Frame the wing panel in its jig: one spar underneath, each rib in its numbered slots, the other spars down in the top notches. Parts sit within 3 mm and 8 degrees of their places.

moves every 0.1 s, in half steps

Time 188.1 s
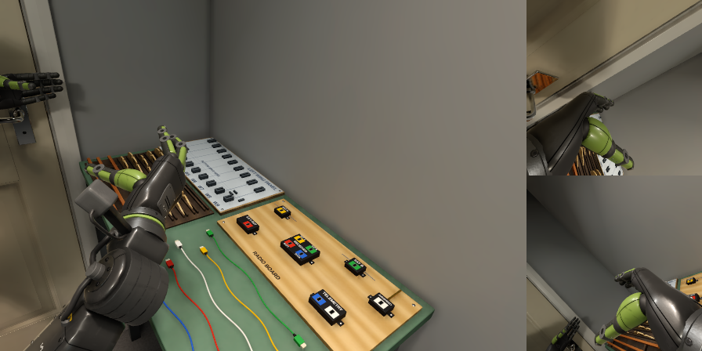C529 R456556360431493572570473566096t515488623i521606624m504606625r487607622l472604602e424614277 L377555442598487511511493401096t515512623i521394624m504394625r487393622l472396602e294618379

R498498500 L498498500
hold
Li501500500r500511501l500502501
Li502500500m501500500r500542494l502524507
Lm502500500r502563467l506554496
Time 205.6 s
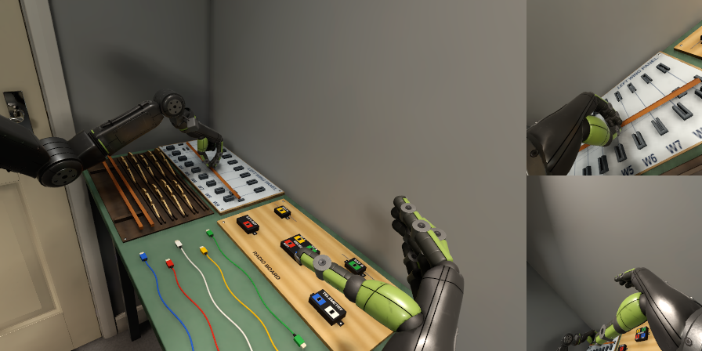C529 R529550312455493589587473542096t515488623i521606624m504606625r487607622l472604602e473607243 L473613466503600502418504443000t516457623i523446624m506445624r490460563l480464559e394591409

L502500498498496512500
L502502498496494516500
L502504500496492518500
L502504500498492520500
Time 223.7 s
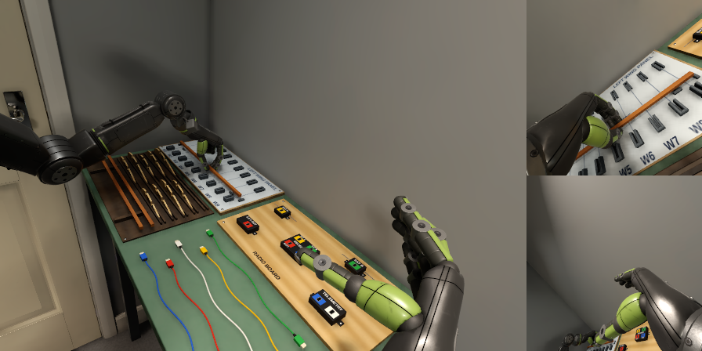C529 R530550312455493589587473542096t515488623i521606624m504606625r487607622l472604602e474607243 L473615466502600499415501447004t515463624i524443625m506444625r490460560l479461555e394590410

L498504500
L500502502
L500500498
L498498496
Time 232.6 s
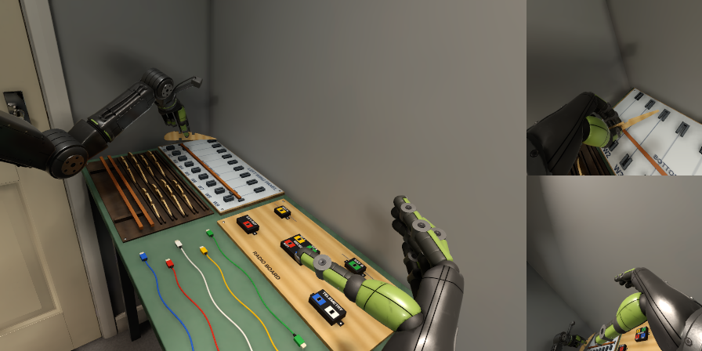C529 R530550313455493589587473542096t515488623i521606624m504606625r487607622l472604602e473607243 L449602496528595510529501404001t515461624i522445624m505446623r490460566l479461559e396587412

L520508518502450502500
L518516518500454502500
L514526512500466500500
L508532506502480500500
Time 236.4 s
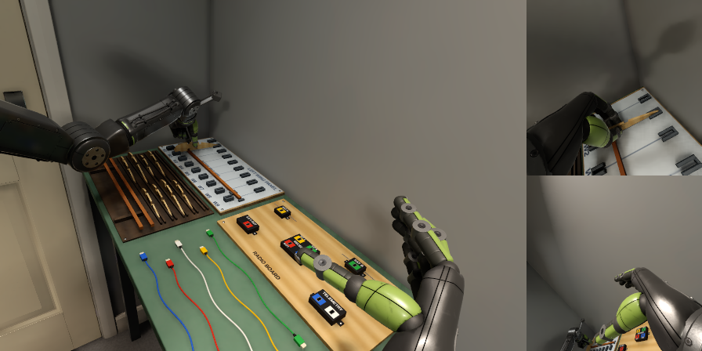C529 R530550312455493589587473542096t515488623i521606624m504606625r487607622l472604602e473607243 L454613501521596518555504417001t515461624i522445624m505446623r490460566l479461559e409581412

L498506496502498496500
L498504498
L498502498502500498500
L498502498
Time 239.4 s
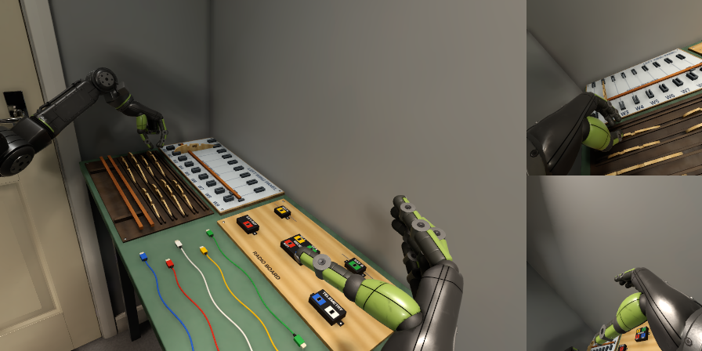C529 R529550313455493589587473542096t515488623i521606624m504606625r487607622l472604602e474607243 L429606476519596478423501437012t515467624i524439625m506440625r490460566l479461559e366588412

L492514490498514500500
L498506496
L500502498
hold
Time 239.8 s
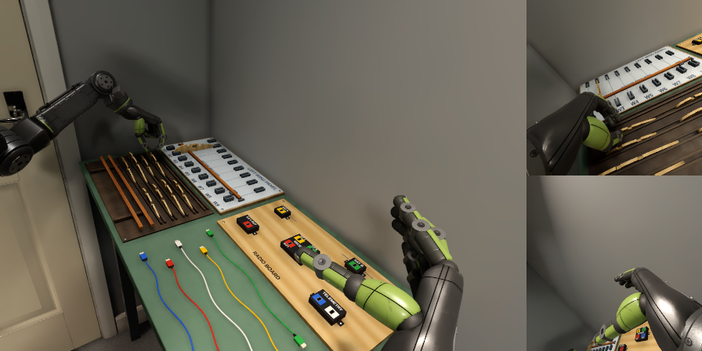C529 R529550313455493589587473542096t515488623i521606624m504606625r487607622l472604602e474607243 L428609475518595476419500441012t515467624i524439625m506440625r490460566l479461559e365588411

hold
hold
L500504498502500500500
L500512498
L500520498
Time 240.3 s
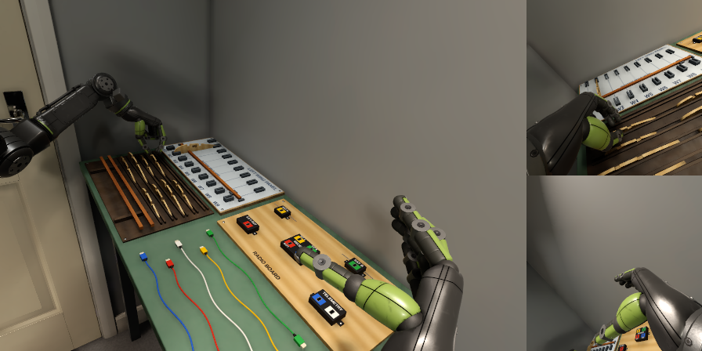C529 R529550313455493589587473542096t515488623i521606624m504606625r487607622l472604602e474607243 L428610474518596477419501442012t515467624i524439625m506440625r490460566l479461559e365588411

L498522498
L498520498
L498514498
L500508498
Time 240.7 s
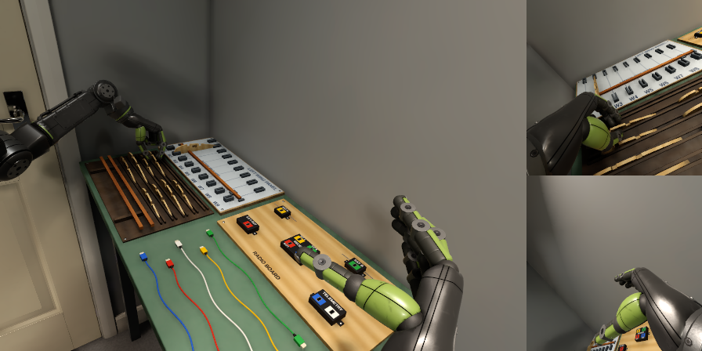C529 R529550313455493589587473542096t515488623i521606624m504606625r487607622l472604602e474607243 L428615475518596477419501441012t515467624i524439625m506440625r490460566l479461559e365590410

L500502498
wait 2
Lt500499501i499502500m499503499
hold
Lt500498500i499503499
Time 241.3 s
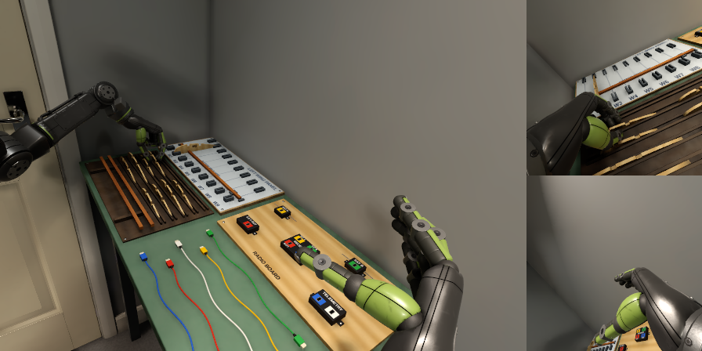C529 R529550313455493589587473542096t515488623i521606624m504606625r487607622l472604602e474607243 L428616475518596477419501441010t515466625i523440625m505442624r490460566l479461559e365590409

Lt500496499i499503499m500503499
Lt500495499i499503499
Lm500503498
L498498498t501497499i499502499m500503498
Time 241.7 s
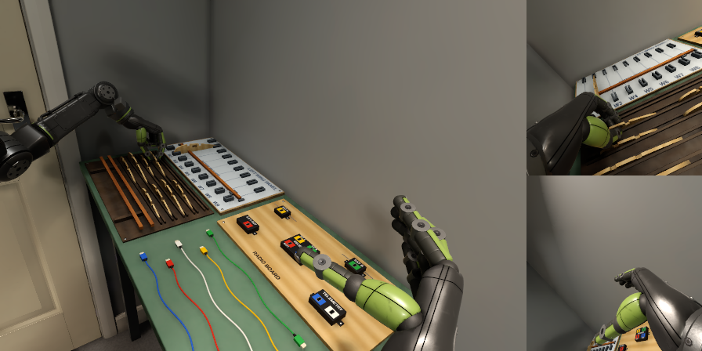C529 R529550313455493589587473542096t515488623i521606624m504606625r487607622l472604602e474607243 L428616475518596477419501441002t515462624i522444624m505444623r490460566l479461559e365590409

Lt501496499i499502499
Lt500496499
hold
hold
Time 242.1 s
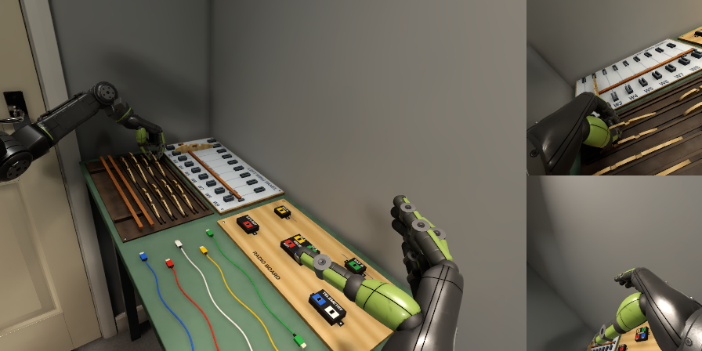C529 R529550313455493589587473542096t515488623i521606624m504606625r487607622l472604602e474607243 L428616475518596477419501441001t515461624i521445624m505445622r490460566l479461559e365590409

L500484498
L500470498500498500500
L506450498500492500500
L514436500500482500500
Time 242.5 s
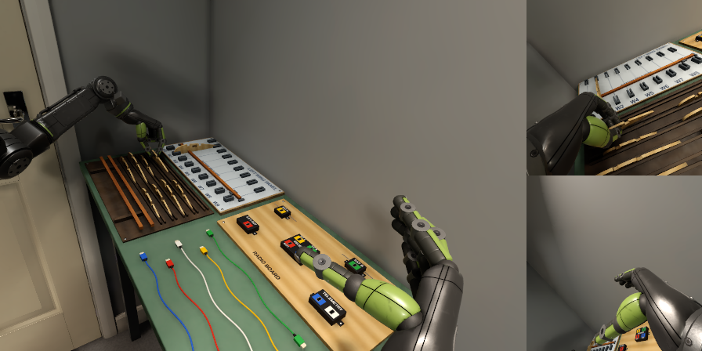C529 R529550313455493589587473542096t515488623i521606624m504606625r487607622l472604602e474607243 L429610475518596477421501439001t515461624i521444624m505445622r490460566l479461559e365589411

L526446502502468500500
L538466504502454500500
L544484504500448500500
L546494506500446500500
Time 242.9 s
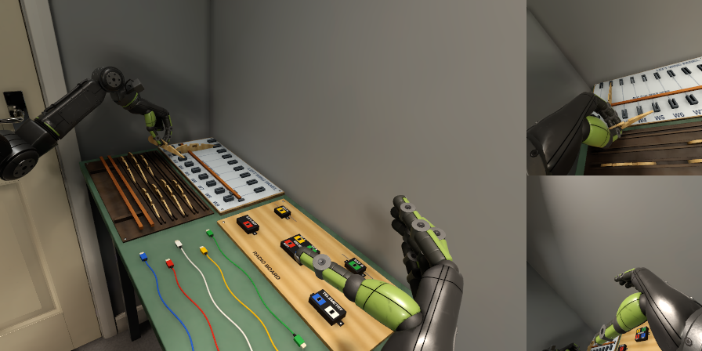C529 R529550313455493589587473542096t515488623i521606624m504606625r487607622l472604602e474607243 L436602476524596484443501418001t515461624i521444624m505445622r490460566l479461559e369590410

L546496506502446500500
L546496504502446500500
L546496504500444500500
L546498504500444500500
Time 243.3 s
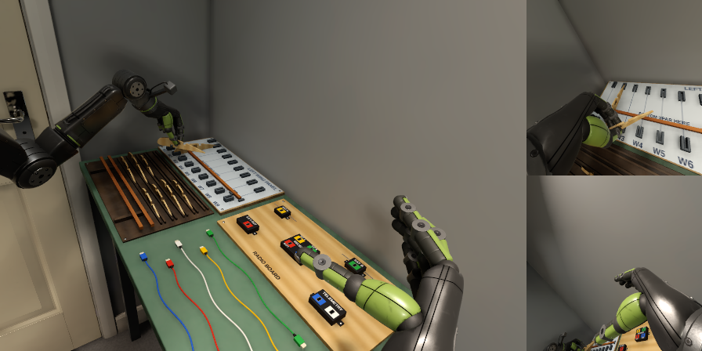C529 R529550313455493589587473542096t515488623i521606624m504606625r487607622l472604602e474607243 L447602478529596495482501402001t515461624i521444624m505445622r490460566l479461559e381593409

L546498506502446500500
L546498506502446500500
L546498506502446500500
L546500506502446500500
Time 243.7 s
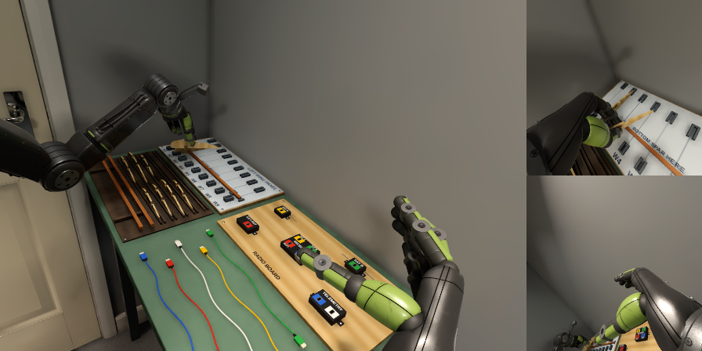C529 R530550312455493589587473542096t515488623i521606624m504606625r487607622l472604602e473607243 L458602480528596508523501403001t515461624i521444624m505445622r490460566l479461559e398592407

L542508504502448500500
L538516504502454500500
L526526502500468500500
L514532502500480500500
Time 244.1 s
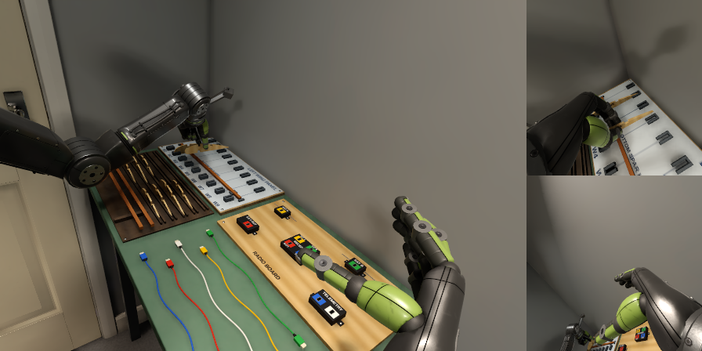C529 R530550312455493589587473542096t515488623i521606624m504606625r487607622l472604602e473607243 L466606482524596517554502416001t515461624i521444624m505445622r490460566l479461559e412587405

L504526500
L498512500
L498504500500500500500
hold
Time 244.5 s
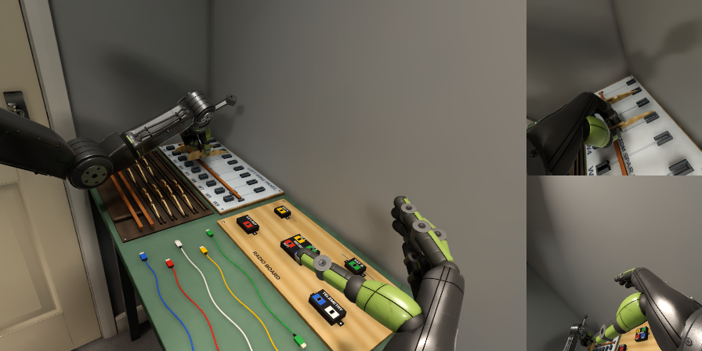C529 R529550312455493589587473542096t515488623i521606624m504606625r487607622l472604602e473607243 L467610482523596518557502418001t515461624i521444624m505445622r490460566l479461559e414587404

hold
hold
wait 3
L496502498500506496500
L496506498498510494500
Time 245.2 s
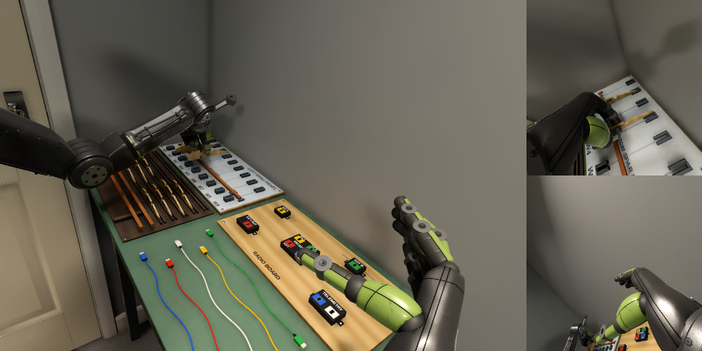C529 R530550312455493589587473542096t515488623i521606624m504606625r487607622l472604602e473607243 L467610482525595518556501417001t515461624i521444624m505445622r490460566l479461559e413588404

L496504498498508494500
hold
L498500500498502500500
L498500500496500504500
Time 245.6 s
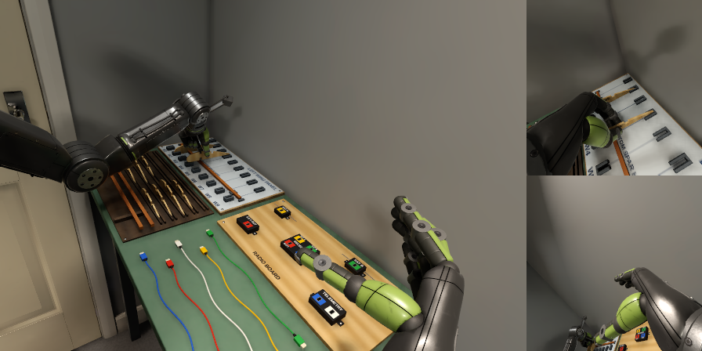C529 R530550312455493589587473542096t515488623i521606624m504606625r487607622l472604602e473607243 L467611482527595515552499415001t515461624i521444624m505445622r490460566l479461559e412589404

L498500500
L498502500498498502500
L498504502500500502500
L500502502502502500500
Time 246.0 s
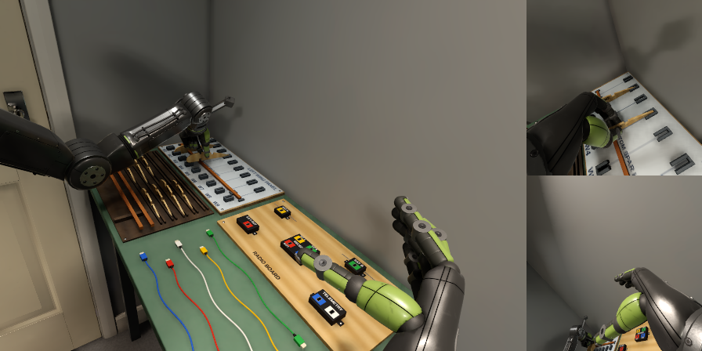C529 R530550312455493589587473542096t515488623i521606624m504606625r487607622l472604602e473607243 L467612482525596514553499415001t515461624i521444624m505445622r490460566l479461559e413588404

L498502500502504498500
L496502500502504496500
L494502500
L496502498502500498500
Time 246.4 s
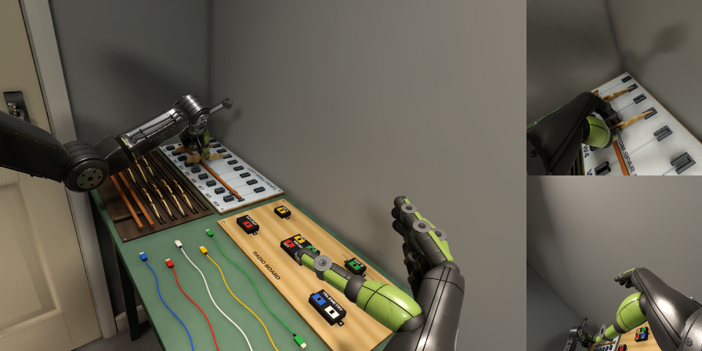C529 R530550312455493589587473542096t515488623i521606624m504606625r487607622l472604602e473607243 L467613482527595515551499414001t515461624i521444624m505446622r490460566l479461559e411589404

L498504498502498496500
L498504496502498496500
L498504498502498496500
L498504498502500496500
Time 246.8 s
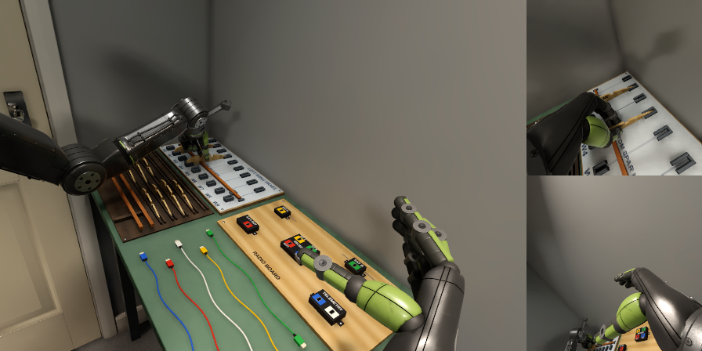C529 R530550312455493589587473542096t515488623i521606624m504606625r487607622l472604602e473607243 L467614482529594517552499415001t515461624i521444624m505446622r490460566l479461559e410590403

hold
hold
L498502500
hold
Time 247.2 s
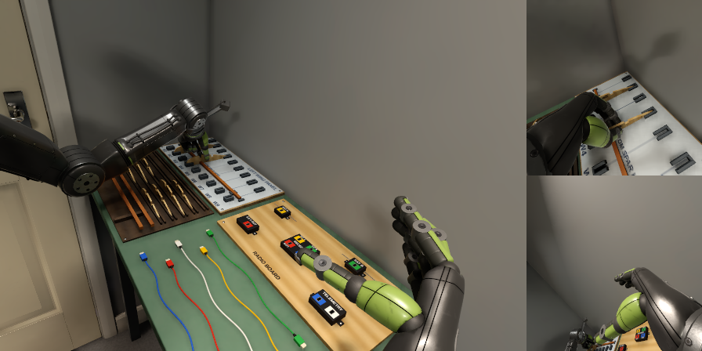C529 R530550312455493589587473542096t515488623i521606624m504606625r487607622l472604602e473607243 L467615482530594517552499414001t515461624i521444624m505446622r490460566l479461559e410591402

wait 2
Lt500498500i500501500m500501500
L498498500t499500500i500501500m500501500
Lt500502500i500498500m500498500
L498494500
L498486498
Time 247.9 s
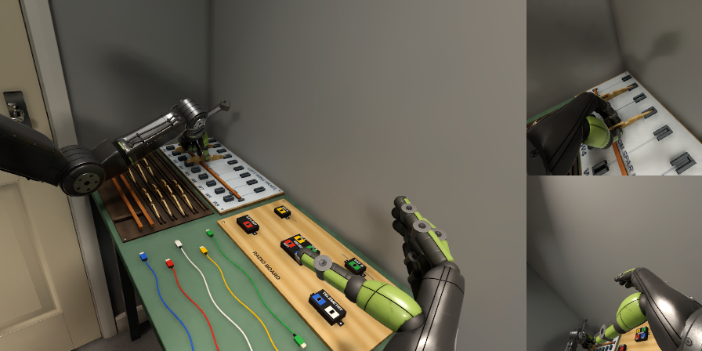C529 R530550312455493589587473542096t515488623i521606624m504606625r487607622l472604602e473607243 L467614482530594517552499414004t515463624i521443624m505444622r490460566l479461559e410591402

L498474498t500503500m500500501
L496458490500508502500t500503500i501499501m501498502
L494450478502520502500t500503500i502498501m501497502
L492462464502532504500i502498501m501497501
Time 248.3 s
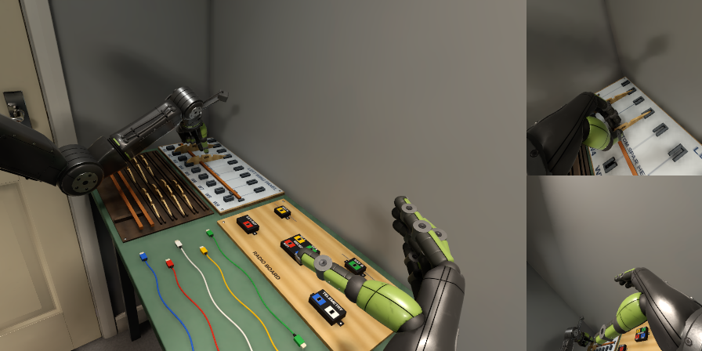C529 R530550312455493589587473542096t515488623i521606624m504606625r487607622l472604602e473607243 L466606479531594515543500409009t515466624i523441625m506442624r490460566l479461559e408591403

L488478452500542506500m500498501
L486488446500548506500m500498501e442526498
L488496444502552504500
L488500446502552504500
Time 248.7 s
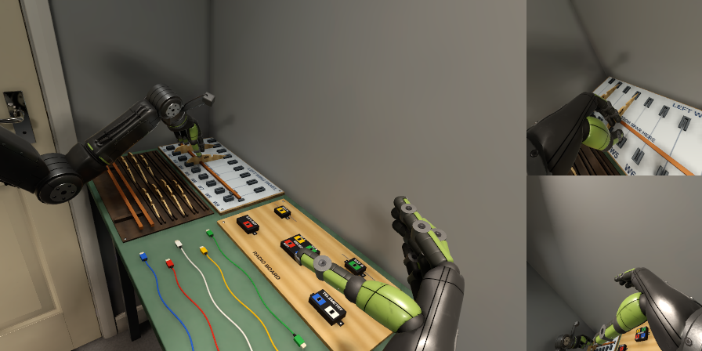C529 R530550312455493589587473542096t515488623i521606624m504606625r487607622l472604602e474607243 L464604466530595505506503400011t515467624i523440625m506439625r490460566l479461559e397597402

L488498446500550506500i500499500
L488498444500550506500
L488498444500550506500
L488496444502550506500
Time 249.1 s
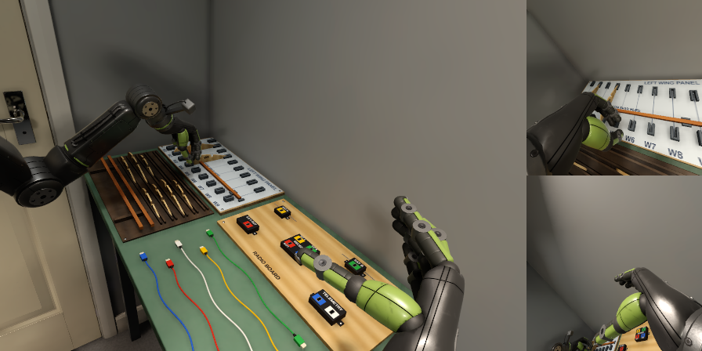C529 R530550312455493589587473542096t515488623i521606624m504606625r487607622l472604602e474607243 L461604454524597495468503405012t515467624i523439625m506439625r490460566l479461559e386599401

L488496444502552506500
L488498444500552506500
L490500444500550506500
L490502448500546504500
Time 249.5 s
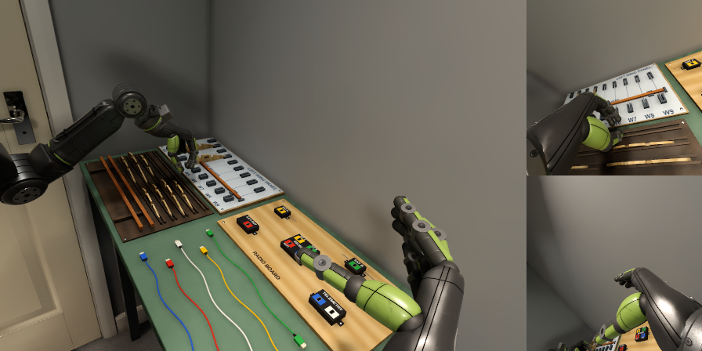C529 R530550312455493589587473542096t515488623i521606624m504606625r487607622l472604602e474607243 L459604441516598489434502425012t515467624i523439625m506439625r490460566l479461559e377599402

L492504454500542504500
L492512464500532504500
L494518474500522502500
L496516484500512500500
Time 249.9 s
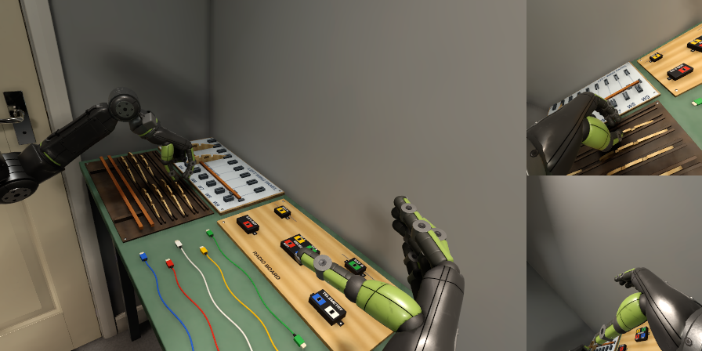C529 R530550312455493589587473542096t515488623i521606624m504606625r487607622l472604602e474607243 L457608434511598486419501441012t515467624i523439625m506439625r490460566l479461559e372599401

L498508494500504500500
hold
L498500500
L498500500
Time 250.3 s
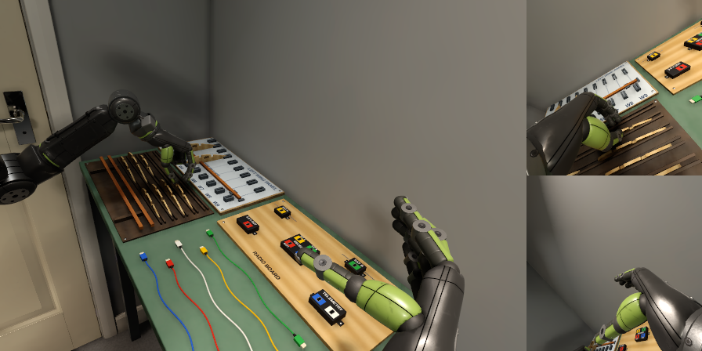C529 R530550312455493589587473542096t515488623i521606624m504606625r487607622l472604602e474607243 L457609434511598486419501441012t515467624i523439625m506439625r490460566l479461559e371599401

hold
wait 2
L498504500
L496512500
L496522498
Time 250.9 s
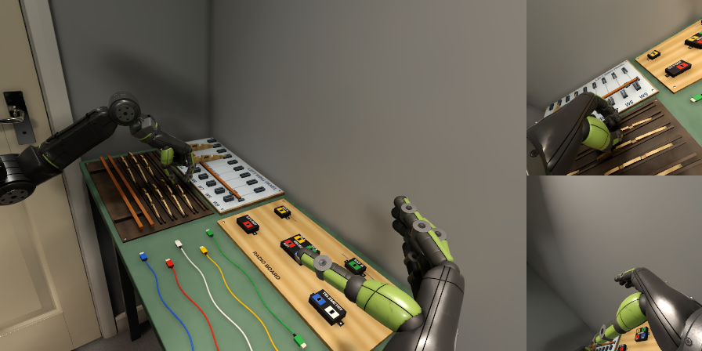C529 R530550312455493589587473542096t515488623i521606624m504606625r487607622l472604602e474607243 L457610434511598486419501441012t515467624i523439625m506439625r490460566l479461559e371599400

L498526498
L498522500
L498516500
L500510498
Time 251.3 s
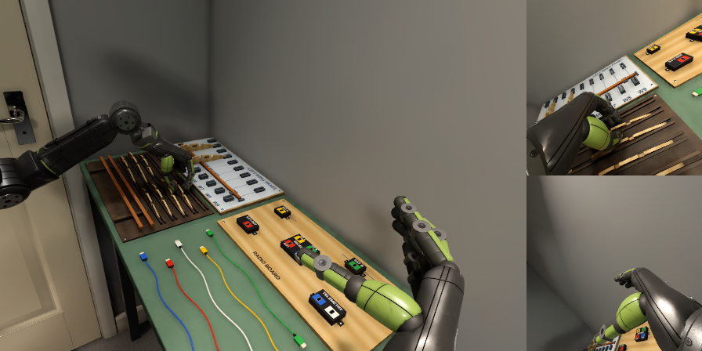C529 R530550312455493589587473542096t515488623i521606624m504606625r487607622l472604602e474607243 L457615434511598486419501441012t515467624i523439625m506439625r490460566l479461559e369601398

L500504498
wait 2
Lt500499500i499501500m499501500
Li499502500m499503499
Lt500498501
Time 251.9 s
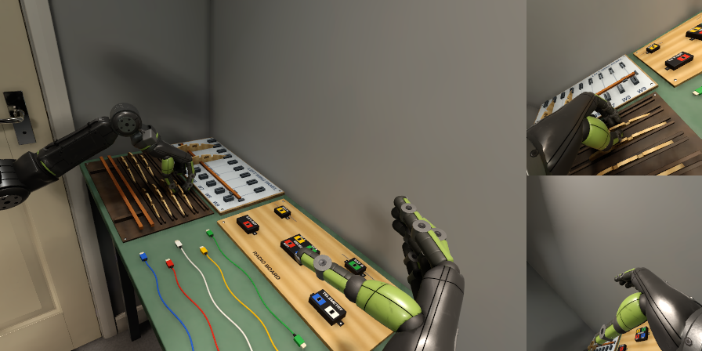C529 R530550312455493589587473542096t515488623i521606624m504606625r487607622l472604602e474607243 L457616434511598486419501441010t515466624i523440625m506440625r490460566l479461559e369601398

Lt500498500i499503499m499503499
Lt500497500i499503499m500503499
Lt500495499m500503499
Li500502499m500503498
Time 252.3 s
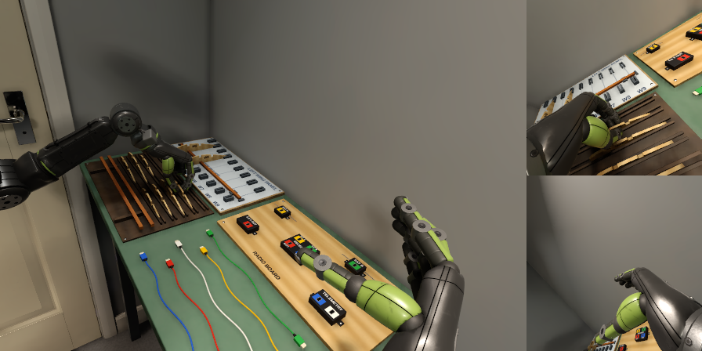C529 R530550312455493589587473542096t515488623i521606624m504606625r487607622l472604602e474607243 L457616434511598486419501441003t515463624i521443624m505444624r490460566l479461559e369601398

Lt501496499i500502499m500503498
Lt501495499
hold
hold
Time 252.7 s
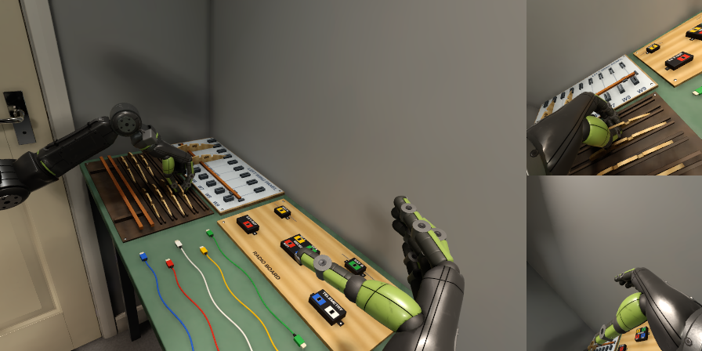C529 R530550312455493589587473542096t515488623i521606624m504606625r487607622l472604602e474607243 L457616434511598486419501441001t515461624i522445623m505445623r490460566l479461559e369601398

hold
L498486498
L498472500
L504452504500492500500
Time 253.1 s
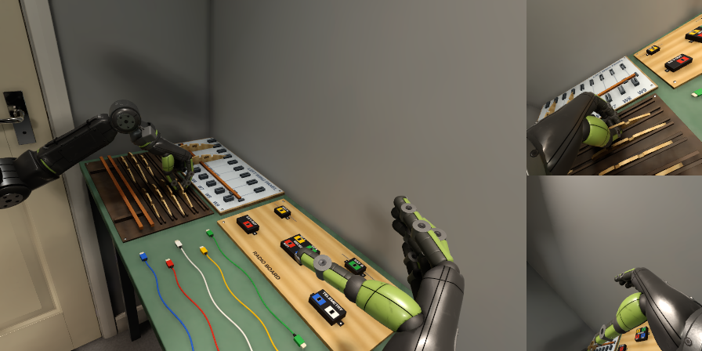C529 R530550312455493589587473542096t515488623i521606624m504606625r487607622l472604602e474607243 L457614434511598486419501441001t516461624i522444623m505445623r490460566l479461559e370600399

L510438506500482500500
L520446512500468500500
L528466520500456500500
L534482522502448500500
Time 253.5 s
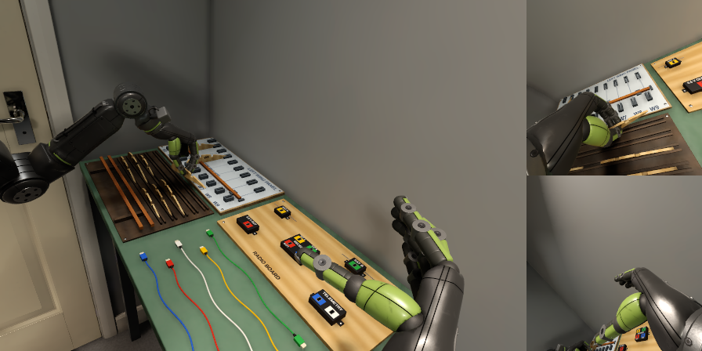C529 R530550312455493589587473542096t515488623i521606624m504606625r487607622l472604602e474607243 L462603437514598489435501424001t516461624i522444624m505445623r490460566l479461559e379599402

L534492522502446500500
L534496522502446500500
L532498522502446500500
L532498522502448500500
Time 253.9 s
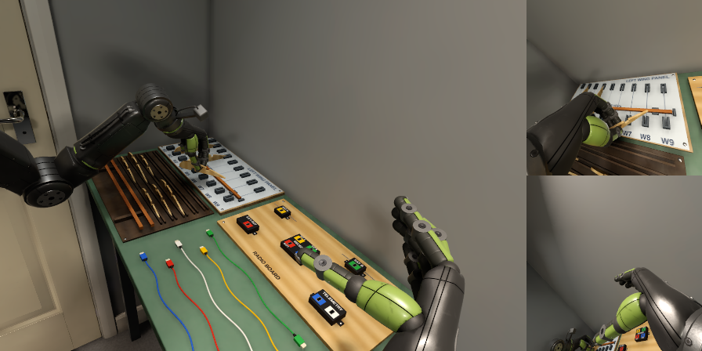C529 R530550312455493589587473542096t515488623i521606624m504606625r487607622l472604602e474607243 L470602443518598496471501404001t516461624i522444624m505445623r490460566l479461559e394599400

L534498522502448500500
L534498522502446500500
L534498524502446502500
L534500524502446500500
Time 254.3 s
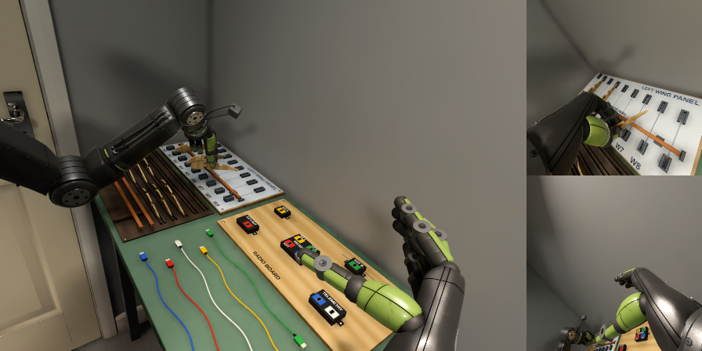C529 R530550312455493589587473542096t515488623i521606624m504606625r487607622l472604602e474607243 L478602448517598504512502401001t516461624i522444624m505445623r490460566l479461559e410595398

L534502522502448500500
L530508520502450500500
L526514518502456500500
L518526514502468500500
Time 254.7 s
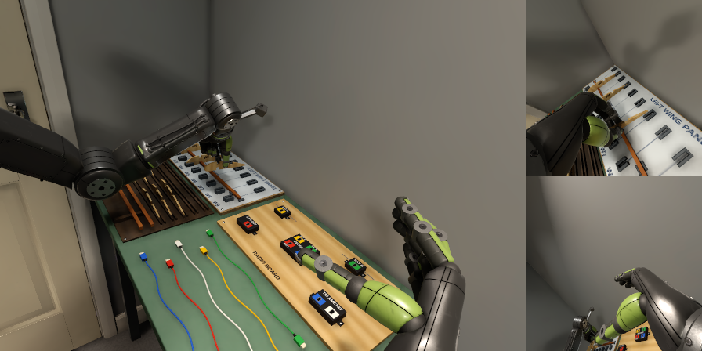C529 R530550312455493589587473542096t515488623i521606624m504606625r487607622l472604602e474607243 L485605453514598511548503412001t516461624i522444624m505445623r490460566l479461559e425587395

L510534510502480500500
L502526504500490498500
L498510502500498498500
L496504500
